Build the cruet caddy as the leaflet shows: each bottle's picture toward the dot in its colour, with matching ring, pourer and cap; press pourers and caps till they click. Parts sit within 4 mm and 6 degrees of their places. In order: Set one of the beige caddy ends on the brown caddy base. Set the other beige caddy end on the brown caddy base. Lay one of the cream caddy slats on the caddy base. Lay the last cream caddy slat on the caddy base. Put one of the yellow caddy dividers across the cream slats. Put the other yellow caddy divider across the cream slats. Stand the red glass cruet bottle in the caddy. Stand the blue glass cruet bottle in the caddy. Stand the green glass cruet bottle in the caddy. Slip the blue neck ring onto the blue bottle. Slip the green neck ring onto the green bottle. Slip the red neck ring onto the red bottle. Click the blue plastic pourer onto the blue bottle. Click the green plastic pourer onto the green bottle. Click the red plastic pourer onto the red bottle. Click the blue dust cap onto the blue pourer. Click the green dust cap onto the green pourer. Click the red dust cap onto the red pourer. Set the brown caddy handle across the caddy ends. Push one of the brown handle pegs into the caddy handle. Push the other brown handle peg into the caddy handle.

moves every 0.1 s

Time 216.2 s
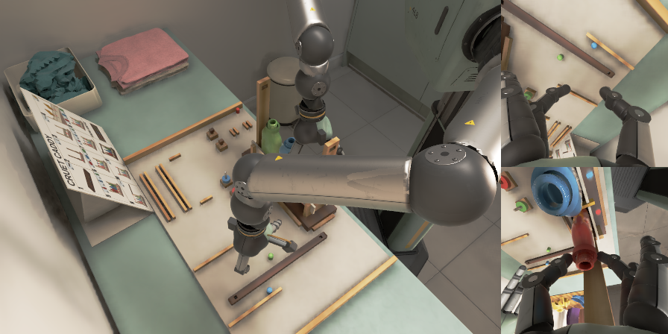C554 R538690388508597479594500534037t500472645i523587641m500527647r477580644e525598473 L500705332500600502456502410042t500532645i523400632m500472646r477400632e561596308

Rt500499500i500498502 L490502539500511499500t500496499m500505499r500498498
Rt500499500m500501500 L487503549500514499500t500499500i500496496m500498501r500496496
Rt500497500m500503500 L485503556500516499500r500496496e468503536
Rt500493500i500506496m500507500r500507496 L485503558501517499500e468503542
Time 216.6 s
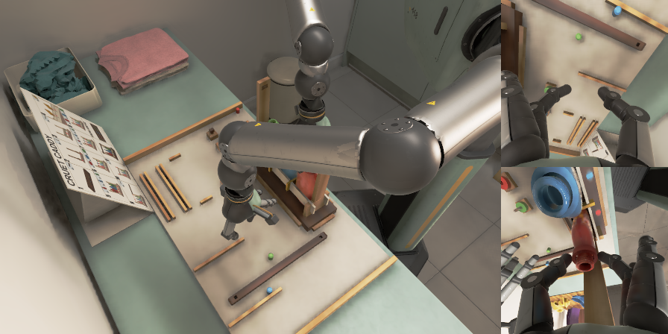C554 R538691388508597479594500534039t500471645i523586642m500528647r477580644e525599474 L494707351502600502440503420041t500531645i523400632m500472646r477400632e550597320

Ri500509494m500506500r500515492 L485503558501517499500t500501500e470504545
R501495501r500516490 L485504559501517499500e472506548
R502490501i500507495r500513491 L485504558501517499500e474507551
R502480501i500505496r500507494 L485503558501517499500
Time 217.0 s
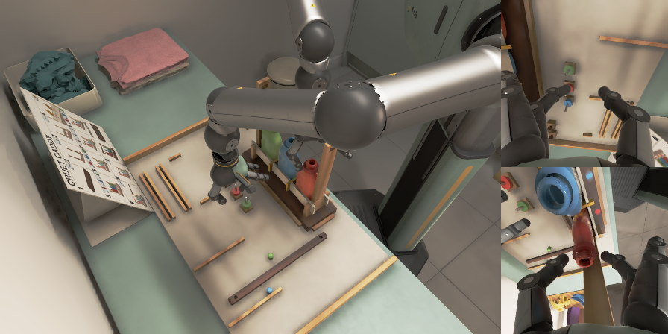C554 R538688388508597479594500534050t500466645i523594636m500533647r477595636e525597474 L487709376505600503421506439043t500531645i523400632m500471647r477400632e538598340

R503473502i500504496r500508493 L485504557502517499500
R507471507i500504497r500504497 L487507552501515499500
R511470513501500501500r500504496 L488507546501513499500
R519479524503500501500i500505496 L492509534501510500500
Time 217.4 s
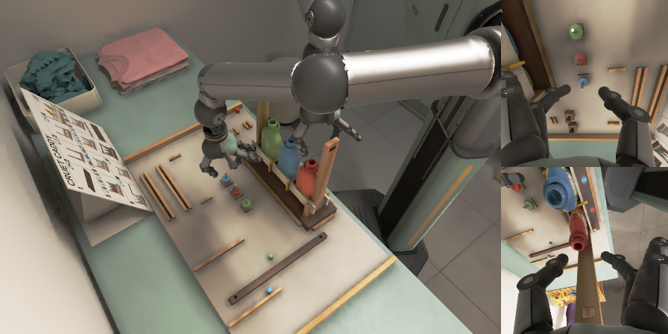C554 R540677391507598479594500534051t500465645i523597634m500533647r477600631e525590476 L481712399508600504409509459043t500531645i523400632m500471647r477400632e531603363

R524488532504500501500e501484515 L495509523501506500500
R524498538504500501500i500504496e501482520 L499509511
R519505543504500502500i500503497e500489524 L501506503500501501500
R506508546504500501500i500503497 L500502499e499500504
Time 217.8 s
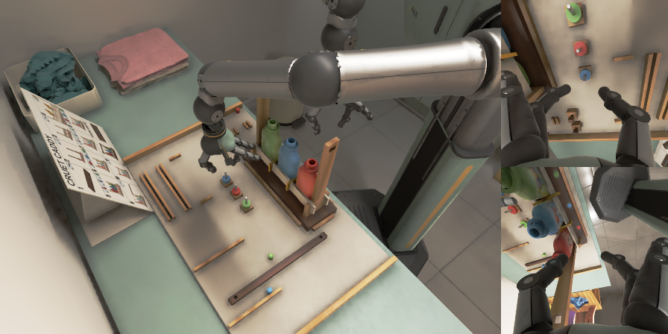C554 R550675410504599485594501534051t500465645i523599632m500533647r477602629e525583485 L479716405507600504407508464043t500531645i523400632m500471647r477400632e531607370

R492509546504500501500 L501501500500500500500
R479510546503500501500
R470510545503500501500
R465510546503500501500i500504496
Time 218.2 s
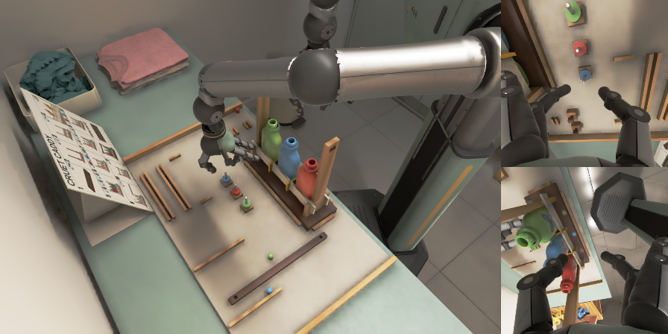C554 R539680430503599490594501534051t500465645i523600632m500533647r477602629e525585503 L479716405508600504407509464043t500531645i523400632m500471647r477400632e531606371

R465510545503500501500
R465511544503500501500 L502498499
R464512543503500501500e509502533
R462514539502500502500
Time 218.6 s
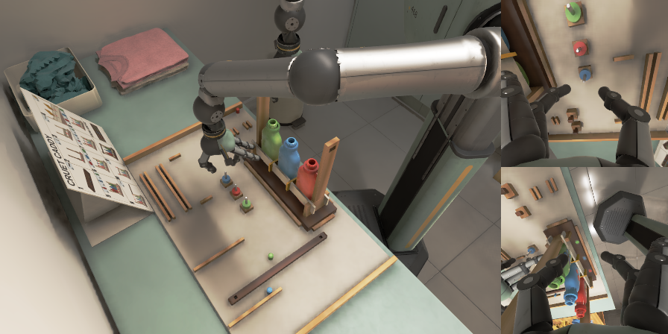C554 R526685448503600493594500534051t500465645i523600632m500533647r477602629e529586520 L479716405508600504407509464043t500531645i523400632m500471647r477400632e531606371

R460517536502500502500
R460520533502500501500
R458522531502500501500
R459522529502500502500
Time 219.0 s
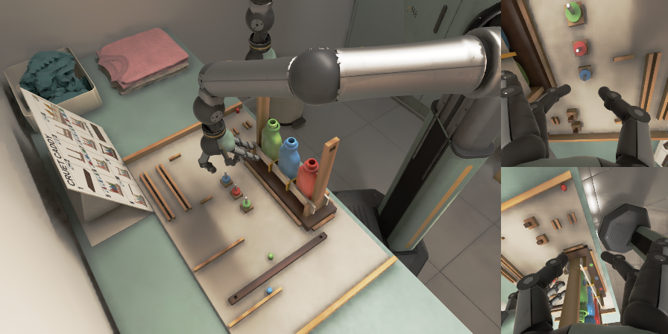C554 R507693463502600496594500534051t500465645i523600632m500534647r477602629e531590528 L479716405508600504407509464043t500531645i523400632m500471647r477400632e531606371

R462521527502500502500
R469517523502500502500
R477512518502500502500
R486506512
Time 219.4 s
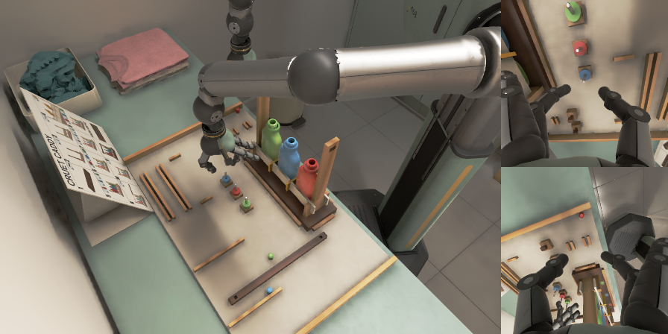C554 R492702474500600499594501534051t500465645i523600632m500533647r477602629e531594528 L479716405508600504407509464043t500531645i523400632m500471647r477400632e531606371

R494503507502501501500
hold
hold
R501499499
hold
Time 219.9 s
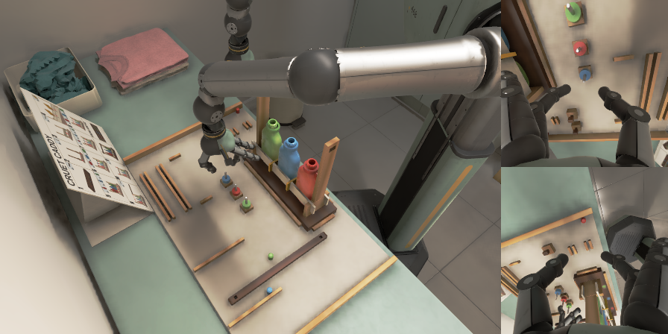C554 R491702476499600500594501534051t500465645i523600632m500534647r477602629e531595527 L479716405508600504407509464043t500531645i523400632m500471647r477400632e531606371

hold
hold
L502500498
R502499498 L502500497
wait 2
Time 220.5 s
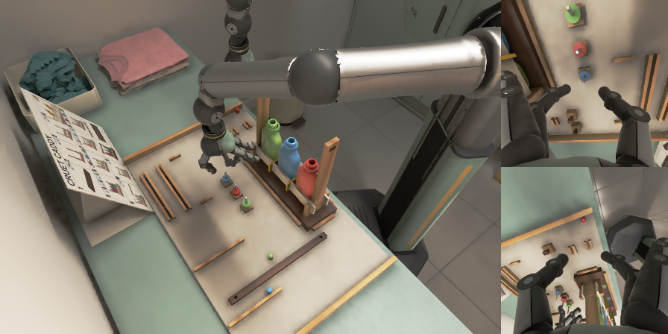C554 R491702475499600500594501534051t500465645i523600632m500534647r477602629e531595527 L479716405508600504407509464043t500531645i523400632m500471647r477400632e531606370

R501498499
hold
L502501500t500497500i500497497m500503500r500497497
L502505500t500498500m500503499
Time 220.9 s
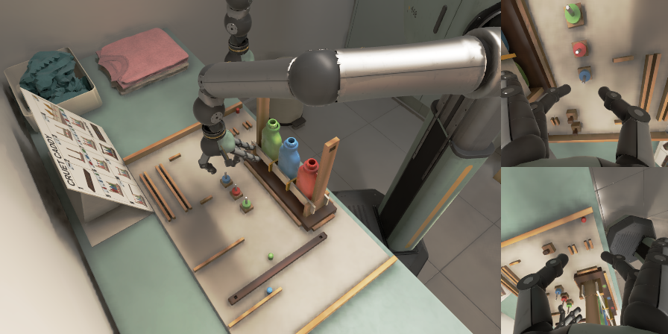C554 R491702475499600500594501534051t500465645i523600632m500534647r477602629e531595527 L479716405508600504407509464043t500531645i523400632m500471647r477400632e531606370

L503513500t500491498i500499499m500514496r500499499
L503521501501500500500t500498500i500497497m500502500r500497497
L503526501t500497500i500497497m500503500
L502525501t500500501i500496496m500496502
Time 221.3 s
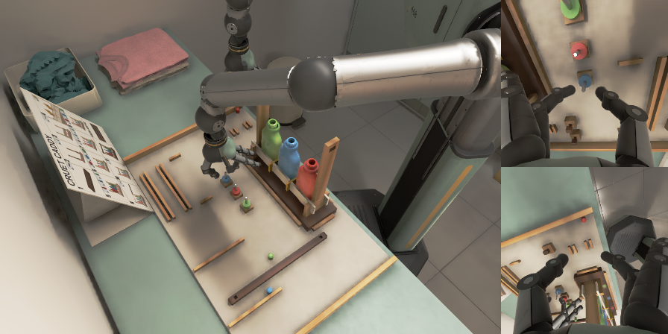C554 R491702475499600500594501534051t500465645i523600632m500534647r477602629e531595527 L479725405508600505407509464031t500527644i523401633m500477646r477401633e531613373

L502520501t500499501m500501501e504524512
L502512500t500495501m500505501
L502506499t500492500m500509500
Lt500489500m500507500
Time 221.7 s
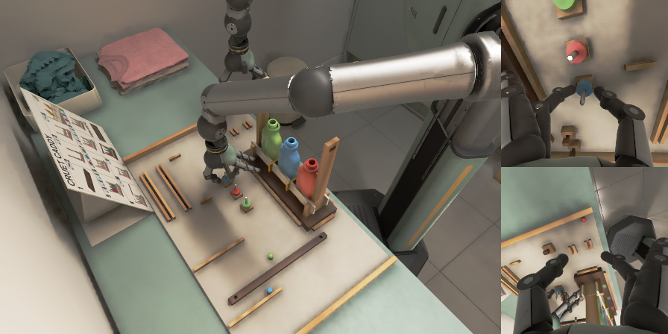C554 R491702475499600500594501534051t500465645i523600632m500534647r477602629e531595527 L479732405508600504407509464025t500523645i523401633m500481647r477401633e532619376

Lt500494500m500501500
Lt500497499i500496497m500506498
Lt500490495i500499499m500521491r500499499
Lt500481491i500502502m500533484r500502501
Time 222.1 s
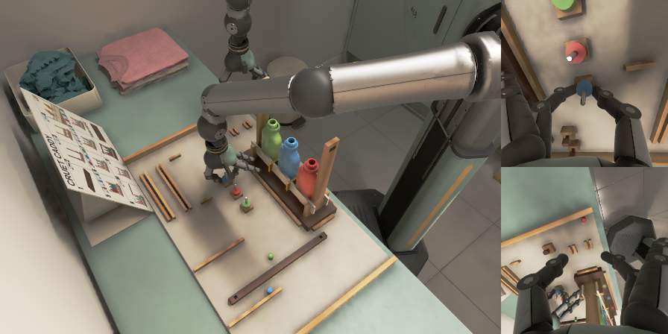C554 R491702475499600500594501534051t500465645i523600632m500534647r477602629e531595527 L479732405508600504407509464021t500520645i523400632m500481647r477401633e532619376

Lt500478489i500506505m500535481r500504504
Lt500484493i500506505m500528487r500505504
L501497499t500490497i500506505m500518493r500505503
L502493499t500492497i500507505m500517493r500505503
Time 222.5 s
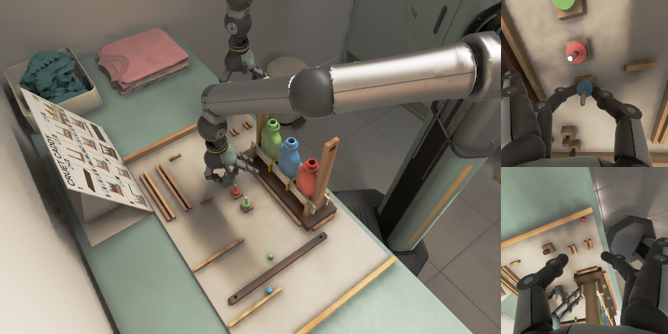C554 R491702475499600500594501534051t500465645i523600632m500534647r477602629e531595527 L479732405508600504407509464018t500519644i523405636m500483646r477407637e532619376

L502488499r500504503
L502483498m500516494r500506503
L502481498
L502485499i500502501r500502501
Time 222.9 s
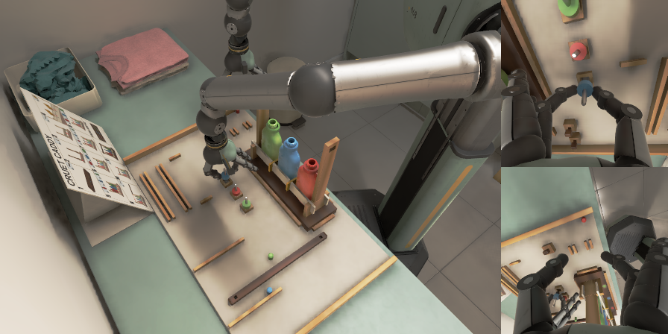C554 R491702475499600500594501534051t500465645i523600632m500534647r477602629e531595527 L479725405508600505407509464019t500520645i523411640m500483646r477416642e532614372

L502490499r500504502
L502495499
Li500503502
hold
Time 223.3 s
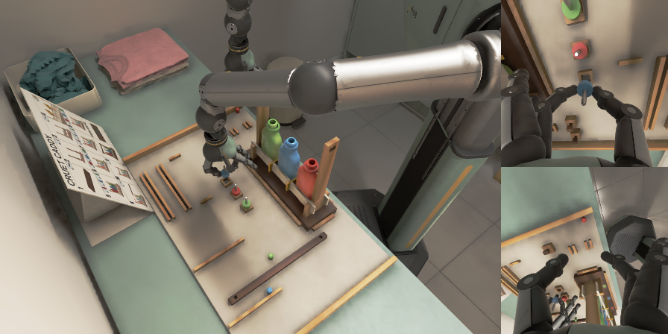C554 R491702475499600500594501534051t500465645i523600632m500534647r477602629e531595527 L479723405508600505407509464019t500520645i523413641m500483646r477418644e531612371

Lr500502501
L502496499
L502490499i500499499
L502481499
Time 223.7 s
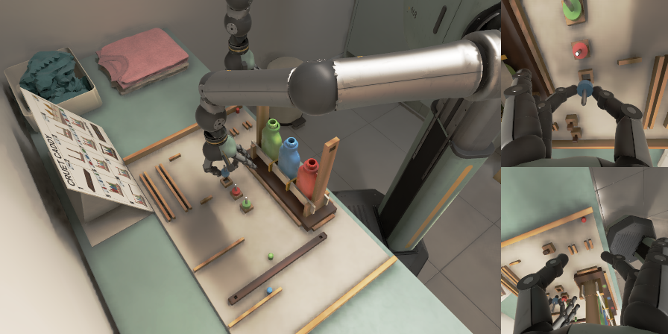C554 R491702475499600500594501534051t500465645i523600632m500534647r477602629e531595527 L480721405508600505407509464019t500520645i523415643m500483646r477420645e531611370

L502469499
L503459498i500502501r500501500
L505451496500498500500t500489496i500503502m500517493
L510448495500496500500r500501500
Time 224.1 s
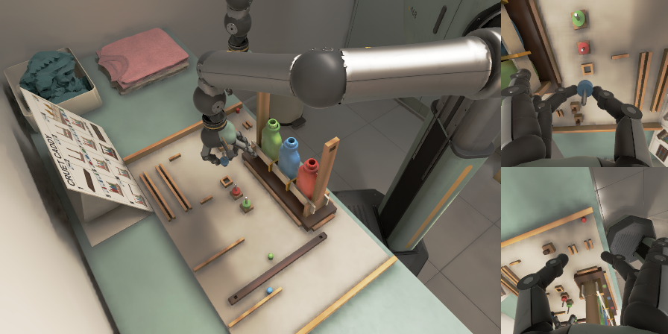C554 R491702475499600500594501534051t500465645i523600632m500534647r477602629e531595527 L480705405507600505407509463019t500520645i523416643m500483646r477422645e531600364

L517449492499493500500t500487495m500521491
L527455490499489500500t500484494i500500499m500524489e509471471
L537464489499484500500t500482493i500499499m500527487e513470466
L546472490499480500500t500480491i500500499m500530485e515478464
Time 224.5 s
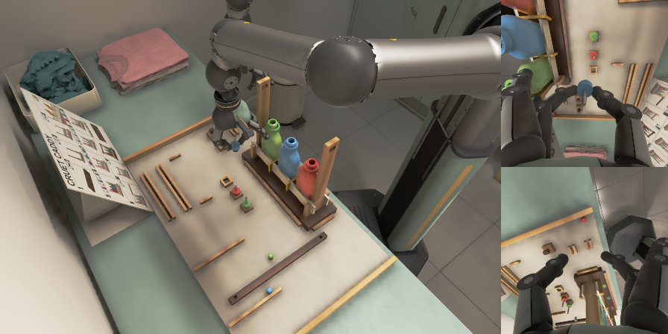C554 R491702475499600500594501534051t500465645i523600632m500534647r477602629e531595527 L491685401506600505415508448018t500519645i523417643m500484646r477422645e536586349

L552481494499477500500t500478490i500503501m500533482e516482467
R501500500 L555487500500474500500i500504502e514487475
L555491507500473499500i500504502e510494482
L548494510500476499500e506497489
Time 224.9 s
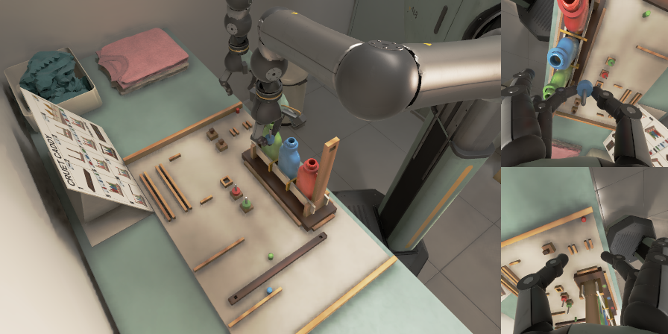C554 R491702475499600500594501534051t500465645i523600632m500534647r477602629e531595527 L511679401504600506436507423017t500519644i523420644m500484646r477422645e542580337

L537498509500481500500e503494497
L525500507500487499500e501493502
L513502503500493499500
L506503501t500484493i500502500m500526487r500501501
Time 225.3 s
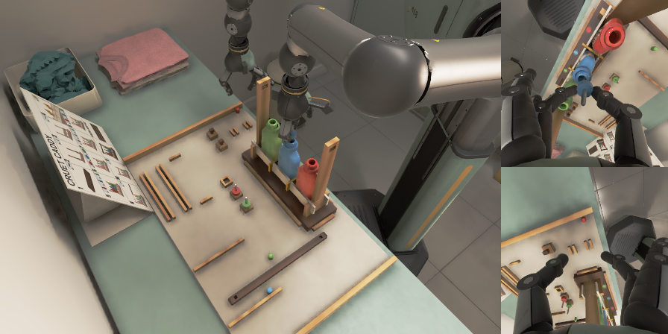C554 R491702475499600500594501534051t500465645i523600632m500534647r477602629e531595527 L526678405504600506458507409017t500519644i523422645m500484646r477422645e543578336

Lt500490496i500503501m500517493r500502501
Lt500491497i500501500m500516494
Lr500501500
Li500499500
